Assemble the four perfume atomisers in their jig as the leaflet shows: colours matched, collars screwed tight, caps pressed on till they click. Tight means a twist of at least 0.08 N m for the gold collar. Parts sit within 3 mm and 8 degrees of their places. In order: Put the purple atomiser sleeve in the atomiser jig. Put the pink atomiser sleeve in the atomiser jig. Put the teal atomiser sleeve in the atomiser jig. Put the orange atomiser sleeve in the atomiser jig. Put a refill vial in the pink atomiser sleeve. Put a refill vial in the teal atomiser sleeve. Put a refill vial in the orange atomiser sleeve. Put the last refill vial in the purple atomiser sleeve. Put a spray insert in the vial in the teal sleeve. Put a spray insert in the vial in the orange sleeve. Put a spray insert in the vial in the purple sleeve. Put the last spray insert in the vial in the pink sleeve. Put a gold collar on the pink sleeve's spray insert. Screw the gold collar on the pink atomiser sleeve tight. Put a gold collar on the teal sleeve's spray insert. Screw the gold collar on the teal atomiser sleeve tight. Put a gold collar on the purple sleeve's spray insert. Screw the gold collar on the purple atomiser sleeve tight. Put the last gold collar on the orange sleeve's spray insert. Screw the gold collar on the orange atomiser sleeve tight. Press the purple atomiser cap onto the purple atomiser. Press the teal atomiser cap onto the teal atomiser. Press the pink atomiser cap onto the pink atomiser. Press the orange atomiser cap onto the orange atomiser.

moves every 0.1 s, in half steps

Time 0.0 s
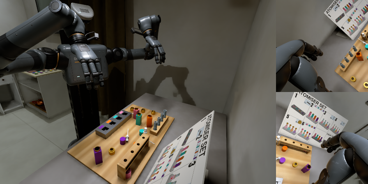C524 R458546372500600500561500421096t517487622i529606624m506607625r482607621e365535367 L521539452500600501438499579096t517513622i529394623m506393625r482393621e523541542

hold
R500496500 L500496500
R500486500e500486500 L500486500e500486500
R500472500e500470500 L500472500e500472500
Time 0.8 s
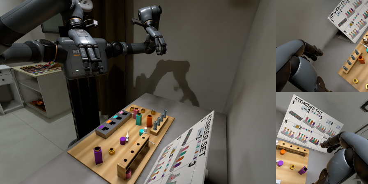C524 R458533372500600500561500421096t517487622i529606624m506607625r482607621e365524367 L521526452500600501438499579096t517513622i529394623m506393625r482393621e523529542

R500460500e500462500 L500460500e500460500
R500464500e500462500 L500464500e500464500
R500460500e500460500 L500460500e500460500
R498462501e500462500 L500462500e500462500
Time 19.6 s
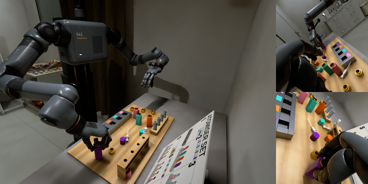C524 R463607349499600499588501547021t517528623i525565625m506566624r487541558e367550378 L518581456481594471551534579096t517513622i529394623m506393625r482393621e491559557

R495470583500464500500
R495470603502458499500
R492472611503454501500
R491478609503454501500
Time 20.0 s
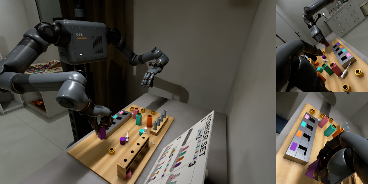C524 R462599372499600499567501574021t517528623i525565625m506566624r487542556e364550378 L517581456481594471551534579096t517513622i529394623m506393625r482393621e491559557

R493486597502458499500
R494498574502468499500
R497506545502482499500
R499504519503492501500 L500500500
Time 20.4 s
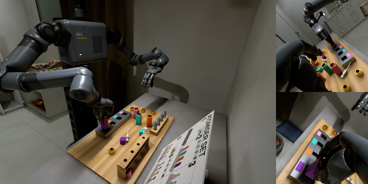C524 R461599386500600500551500586021t517528623i525565625m506566624r487542556e365551379 L518581456481594471551534579096t517513622i529394623m506393625r482393621e491559557

R500502504
hold
hold
R501504502501502502500
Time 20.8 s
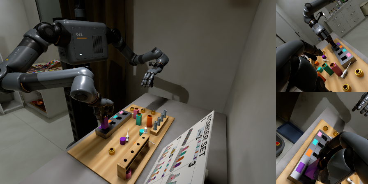C524 R461599386499600501550499586021t517528623i525565625m506566624r487542556e366551379 L518581456481594471551534579096t517513622i529394623m506393625r482393621e491559557

R502512504504502503500
R501514502
R500514500
R499516498
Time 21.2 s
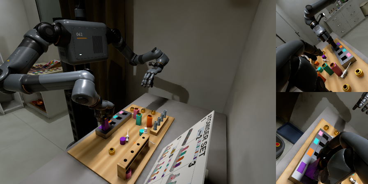C524 R461603387498600503551499586021t517528623i525565625m506566624r487542556e366552379 L518581456481594471551534579096t517513622i529394623m506393625r482393621e491558557

R500514500
hold
R500502500
hold
hold
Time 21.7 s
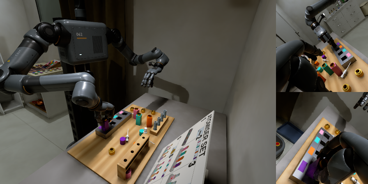C524 R461604387498600503551499586021t517528623i525565625m506566624r487542556e367553380 L518581456481594471551534579096t517513622i529394623m506393625r482393621e491559557

R500514500
R500526500
R498520501
hold
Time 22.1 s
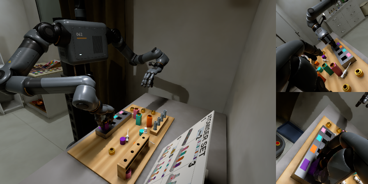C524 R461608387498600503551498586021t517528623i525565625m506566624r487542556e367554380 L518581456481594471551534579096t517513622i529394623m506393625r482393621e491558557

hold
Rt502514497i499492498m500493498
Rt501500500i500499500m500499500
Rt500499500i500501500m500501500
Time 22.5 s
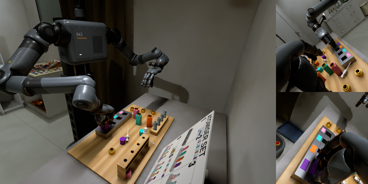C524 R461608387498600503551499586023t517526624i525566625m506566625r487542556e367554380 L518581456481594471551534579096t517513622i529394623m506393625r482393621e491558557

Rt500499500i500502500m500502500
Rt500499500i500502500m500502500
Rt500498500i500503500m500503500
Rt500495500i501505500m500505500r500499504
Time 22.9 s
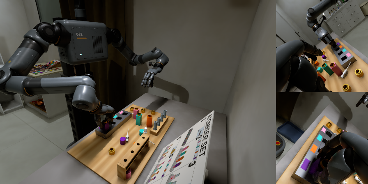C524 R461608387498600503551499586028t517524623i526569625m506569625r487542557e367554380 L518581456481594471551534579096t517513622i529394623m506393625r482393621e491559557

Rt500496500m500504500r500499505
Rm500502500r500500506
Rr500499506
Rr500499505
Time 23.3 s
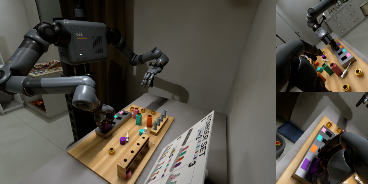C524 R461608387498600503551499586035t517521623i526573625m506573625r487541564e367554380 L518581456481594471551534579096t517513622i529394623m506393625r482393621e491559557

hold
R500488500i500499500
R500468500
R504456503
